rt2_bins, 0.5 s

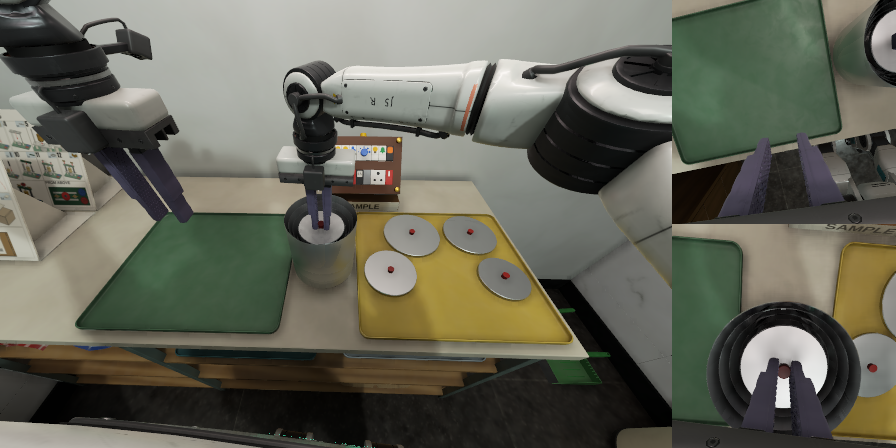R 490 74 153, 0 0 -100, 1 -100 0, 14. L 380 290 268, 0 0 -100, 0 -100 0, 32. Base. Head 6 46. Camera 150 8 506, 69 7 -72, 10 -100 0

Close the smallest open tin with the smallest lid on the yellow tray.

0 127 129 110 128 128 128 255 128 128 128 128 128 128 192 128 128 128 128 128
